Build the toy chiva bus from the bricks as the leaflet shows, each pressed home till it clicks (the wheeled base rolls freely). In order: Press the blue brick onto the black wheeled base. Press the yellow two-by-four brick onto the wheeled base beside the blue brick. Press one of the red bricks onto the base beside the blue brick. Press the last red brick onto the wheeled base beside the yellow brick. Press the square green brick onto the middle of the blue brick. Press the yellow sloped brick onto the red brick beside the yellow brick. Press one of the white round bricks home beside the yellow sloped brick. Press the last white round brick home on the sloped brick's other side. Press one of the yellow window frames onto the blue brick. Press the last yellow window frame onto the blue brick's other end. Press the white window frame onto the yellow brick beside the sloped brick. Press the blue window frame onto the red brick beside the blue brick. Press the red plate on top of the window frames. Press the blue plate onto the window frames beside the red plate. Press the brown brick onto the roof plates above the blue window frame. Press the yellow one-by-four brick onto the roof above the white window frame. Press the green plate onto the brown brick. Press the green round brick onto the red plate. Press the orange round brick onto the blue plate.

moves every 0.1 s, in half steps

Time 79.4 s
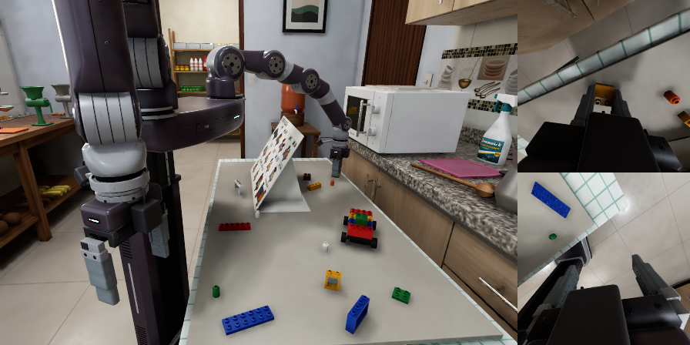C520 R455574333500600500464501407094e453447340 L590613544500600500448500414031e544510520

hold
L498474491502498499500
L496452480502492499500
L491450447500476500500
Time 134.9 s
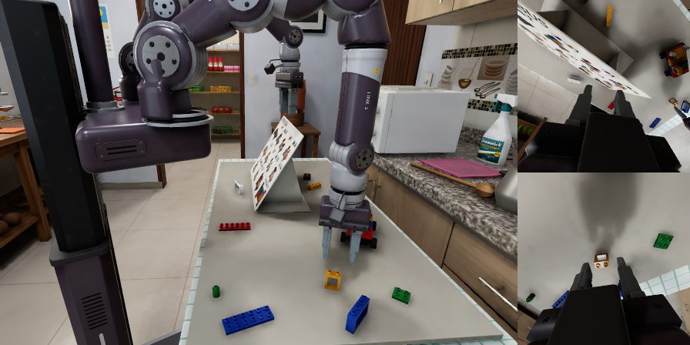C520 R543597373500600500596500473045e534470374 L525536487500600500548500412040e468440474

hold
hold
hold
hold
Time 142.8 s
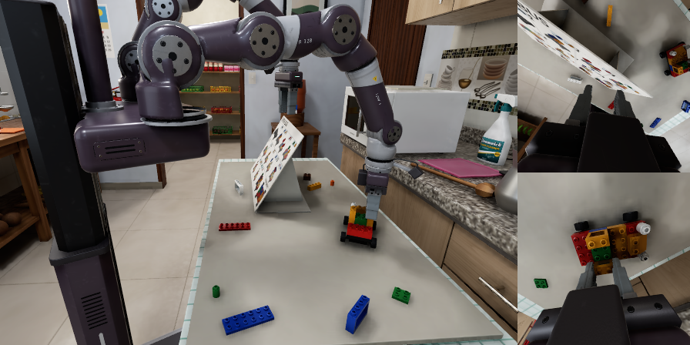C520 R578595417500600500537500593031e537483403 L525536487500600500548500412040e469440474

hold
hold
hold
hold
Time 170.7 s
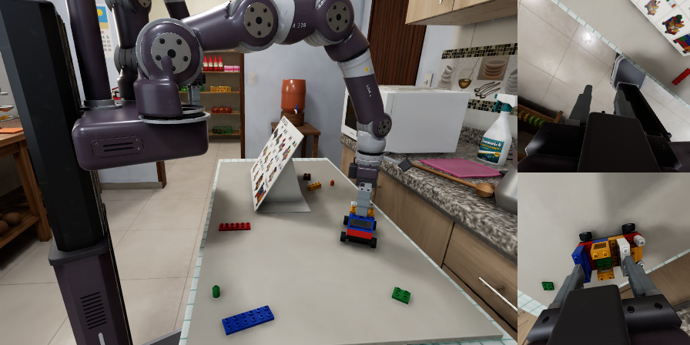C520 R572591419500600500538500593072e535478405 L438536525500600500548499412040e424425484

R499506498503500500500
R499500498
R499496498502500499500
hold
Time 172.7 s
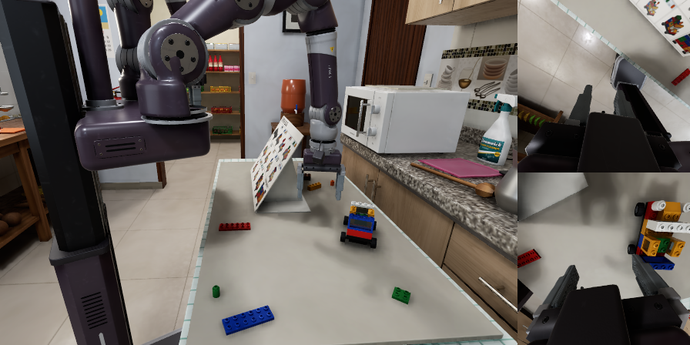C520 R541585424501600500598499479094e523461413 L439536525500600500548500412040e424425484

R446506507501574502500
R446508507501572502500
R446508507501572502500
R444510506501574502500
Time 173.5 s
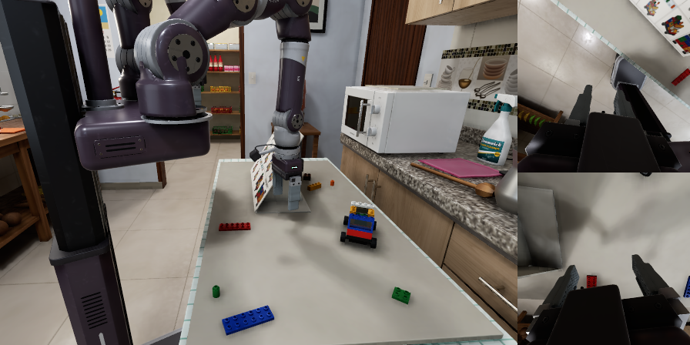C520 R518590427500600500527500404094e516463424 L439536525500600500548500412040e423425483

R448518508501572502500e481518530
R447520506503574500500e479522534
R447522506502574499500
R450522506500572500500
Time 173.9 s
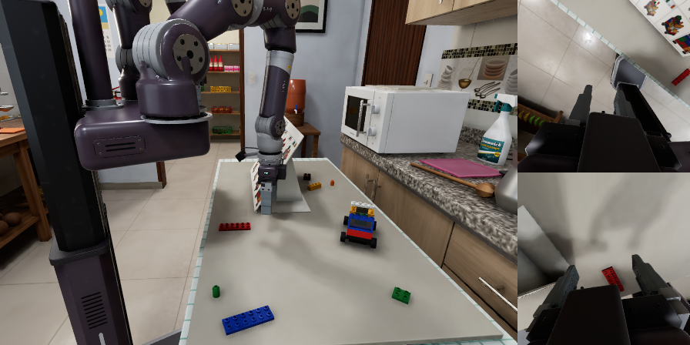C520 R507595429501600499473500404094e511467432 L439536525500600500548500412040e423425483

R450524506501572502500
R450524506503572500500
R447524506501574502500
R448524508501574502500
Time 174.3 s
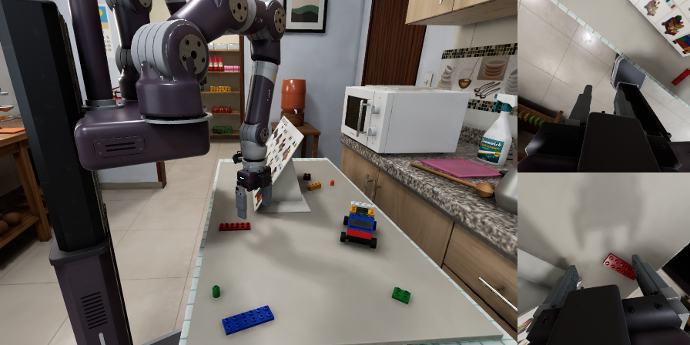C520 R496600431500600499427500431094e504473439 L439536525500600500548500412040e423425483

R447524506501574502500
R449524505503572500500
R451522505503570500500
R459518504501560502500
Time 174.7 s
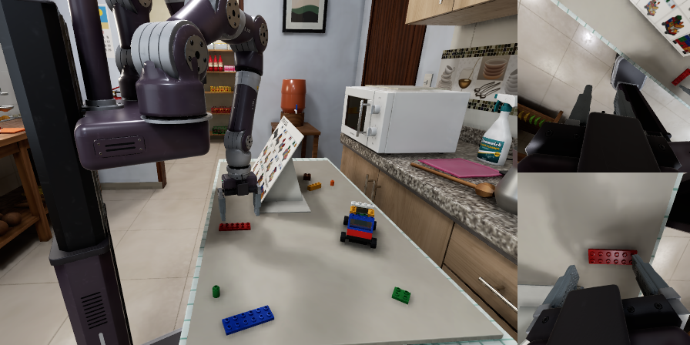C520 R486606432501600500403501477094e493480446 L439536525500600500548500412040e423425483

R467514505501548502500
R482508500501528502500
R493502498
hold
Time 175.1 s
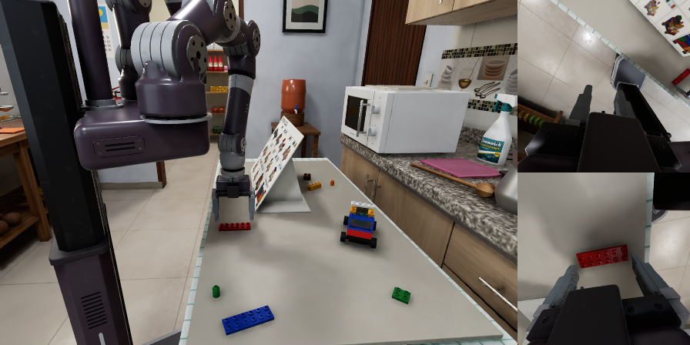C520 R482607432500600500400500494094e489482449 L439536525500600500548500412040e423425483

hold
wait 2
R502498499
hold
hold
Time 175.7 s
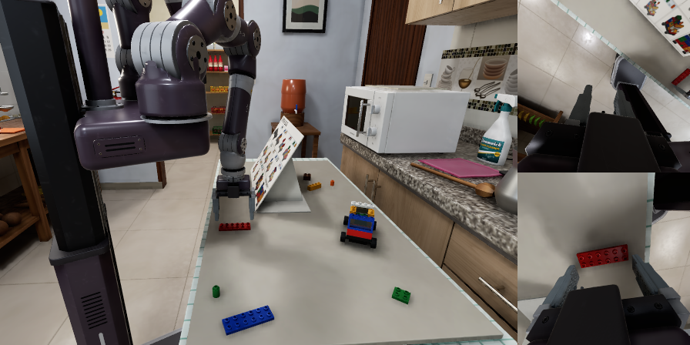C520 R482607433500600500400500494094e489482448 L439536525500600500548500412040e423425483

R500500497
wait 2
R499510493
R499522490
R499526490
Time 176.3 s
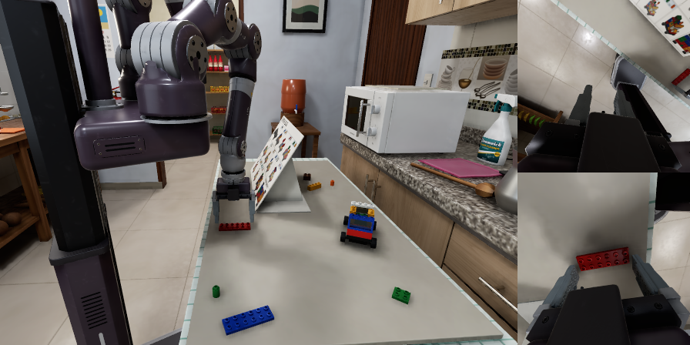C520 R482610432500600500400500494094e490485449 L439536525500600500548500412040e423425483

R500522494
R499512496
hold
R500500497
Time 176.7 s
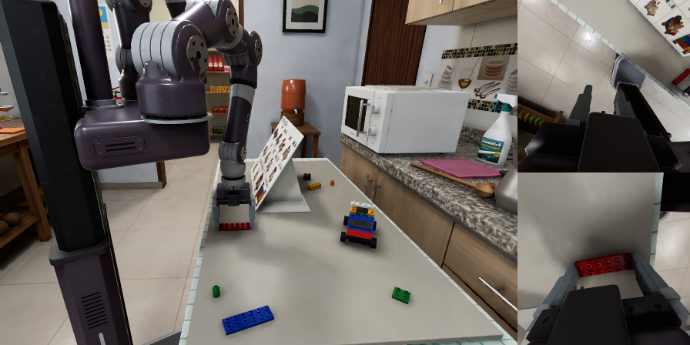C520 R482613431500600500400500494094e490488449 L439536525500600500548500412040e423425483

R500500497500500500486
hold
hold
hold
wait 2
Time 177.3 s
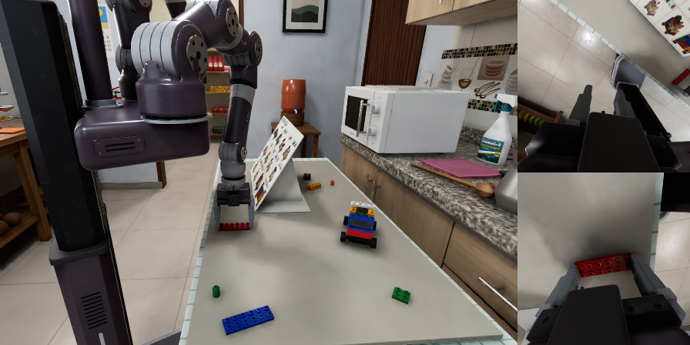C520 R482613431500600500400500494089e490488449 L439536525500600500548500412040e423425483

R506474498500498500500
R517450496500494500500
R546444489499484498500
R578450483499472498500
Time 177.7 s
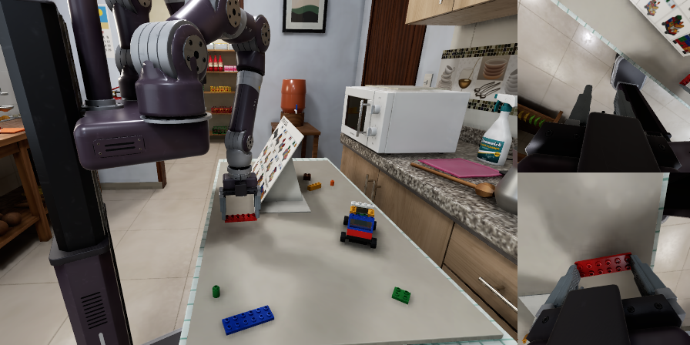C520 R489604430500600500401500485089e495480445 L439536525500600499548499412040e424425483

R595456481500466500500
R601460482499464498500
R599460480499464498500
R598458482499466498500
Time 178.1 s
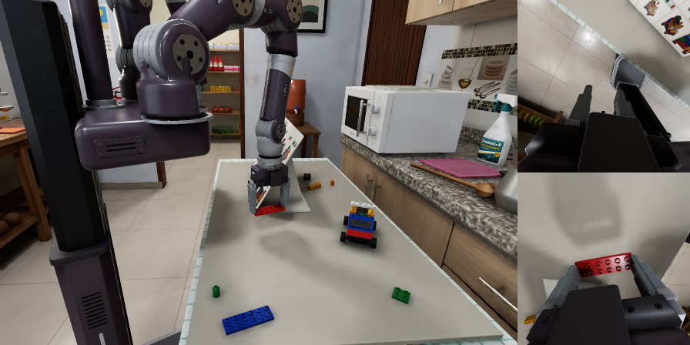C520 R510595427499600501408500460089e512469431 L439536525500600499548500412040e423425483

R599458480499466498500
R598460482499464498500
R601462482499464498500
R601466482499464498500
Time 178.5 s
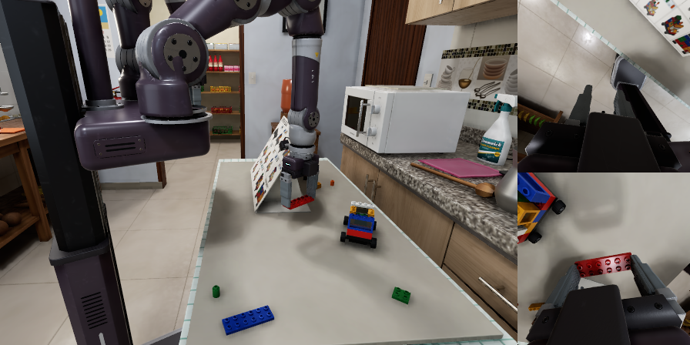C520 R531587424500600500422500438089e520462418 L439536525500600500548500412040e423425483

R605472483500466500500
R605478481500464500500
R606486479500464497500
R605494481500464497500
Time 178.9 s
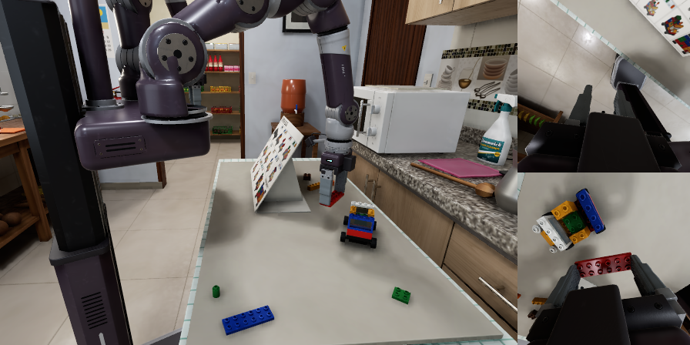C520 R554584420500600500441500419089e526462409 L439536525500600500548500412040e423425483

R602500480499466498500
R599504480499468498500
R582506485500472497500
R557504490500480497500
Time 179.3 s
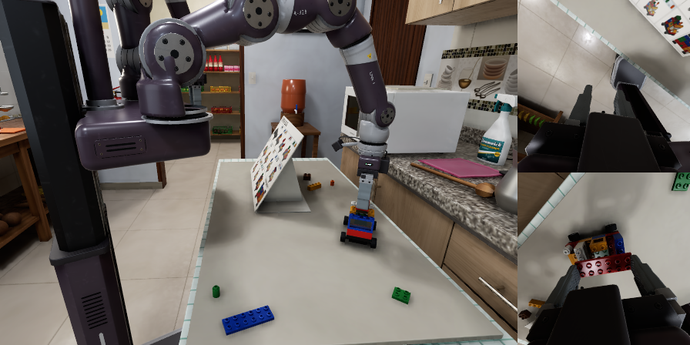C520 R572585417499600500459500409089e533471404 L439536525500600500548500412040e423425483

R530502495500490497500
hold
hold
R497498500500500500500
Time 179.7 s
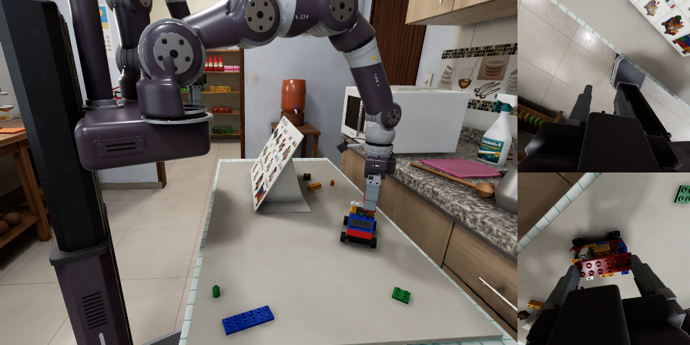C520 R576585417500600500463500407089e534473403 L439536525500600500548500412040e423425483

R499498498
hold
R499500498
R499506498
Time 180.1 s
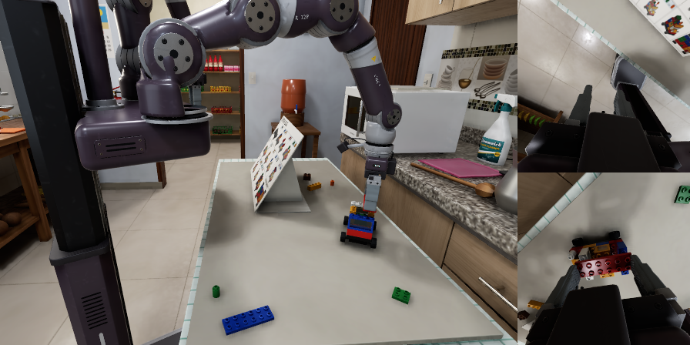C520 R576585417500600500463500407089e534473403 L439536525500600500548500412040e423425483

R500510500500500503500
R500512500
R499514498
R499510498
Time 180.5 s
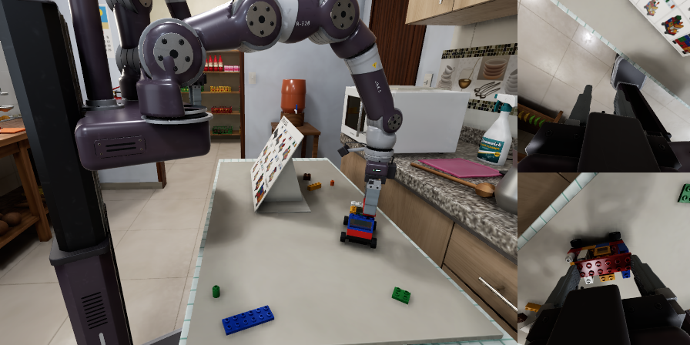C520 R576589417499600500463499407089e535476403 L439536525500600500548500412040e423425483

R499504498
hold
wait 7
R496498498
hold
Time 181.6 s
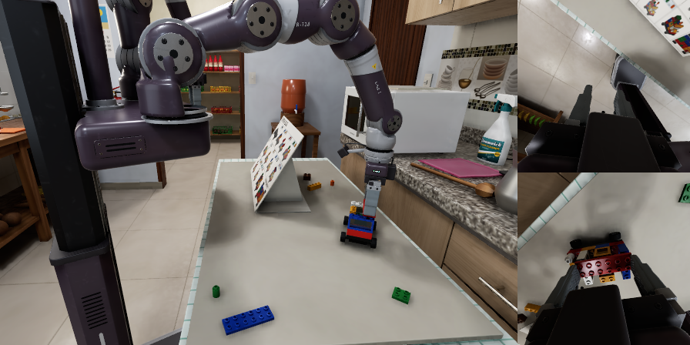C520 R576589417499600500463500407089e535477403 L439536525500600500548500412040e423425483

hold
hold
R499500498
R497502500
R497502500
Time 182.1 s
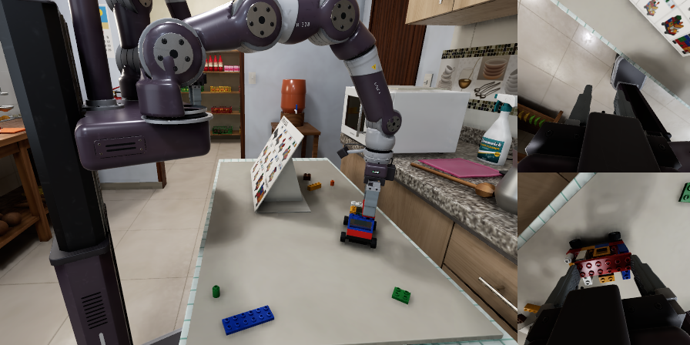C520 R576589417499600500463500407089e535477403 L439536525500600500548500412040e423425483

R497502500
R499504498
R499504498
hold
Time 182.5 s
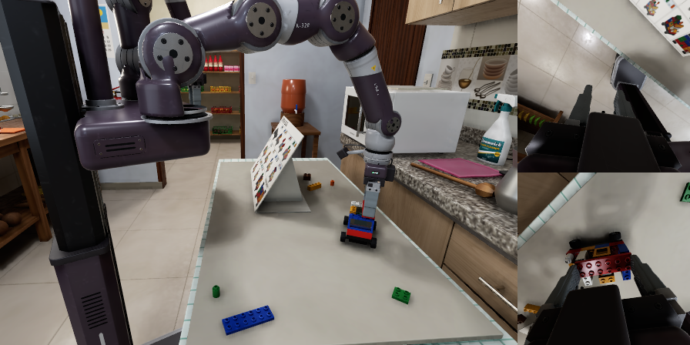C520 R576590417499600500463500407089e535478403 L439536525500600500548500412040e423425483

hold
hold
hold
R499498498
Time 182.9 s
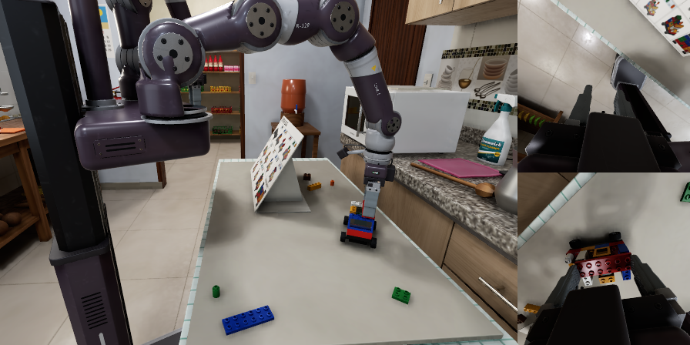C520 R576590417499600500463500407089e535478403 L439536525500600500548500412040e423425483

R497492497
hold
hold
hold
hold
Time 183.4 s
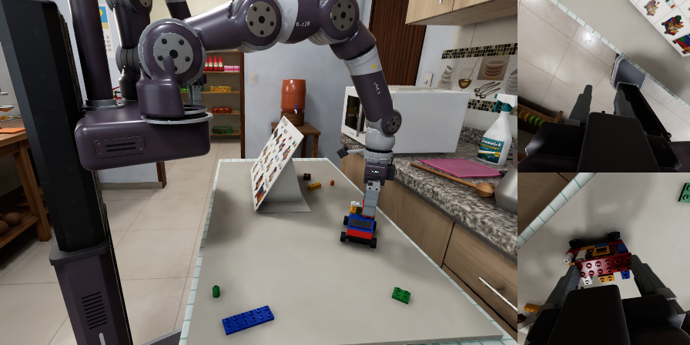C520 R576589417499600500463499407089e535477403 L439536525500600500548500412040e423425483

hold
R500498500
R501500502
R498502501
R497504500
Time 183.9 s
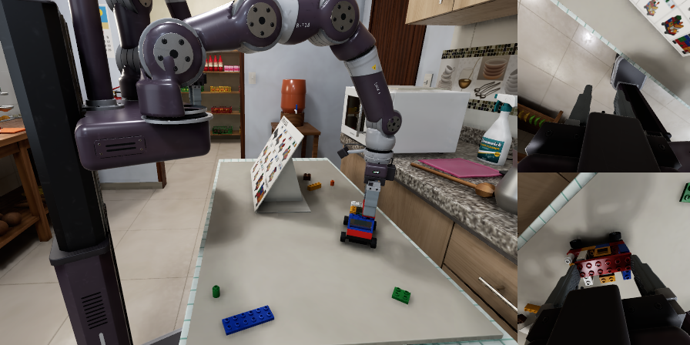C520 R576590417499600500463499407089e535477403 L439536525500600500548500412040e423425483

R497504500
R499502498
hold
hold
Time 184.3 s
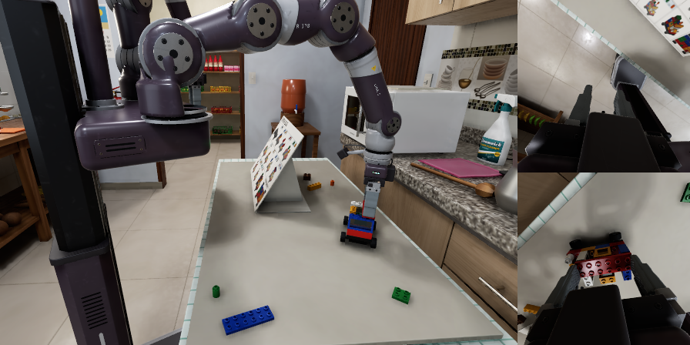C520 R576590417499600500463500407089e535478403 L439536525500600500548500412040e423425483

hold
hold
R499506498
R499512498
R499516498
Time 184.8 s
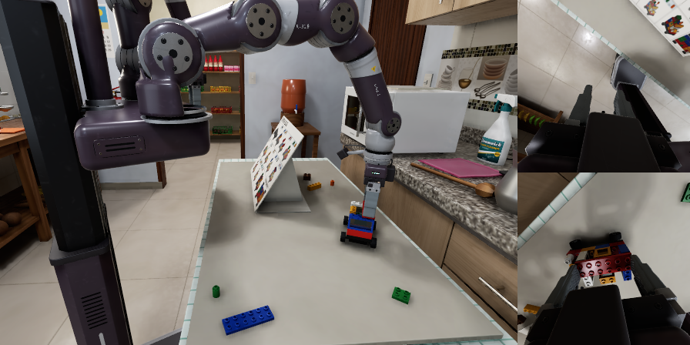C520 R576590417499600500463500407089e535478404 L439536525500600500548500412040e423425483

R497522497
R497524497
R497526497500502500500
hold
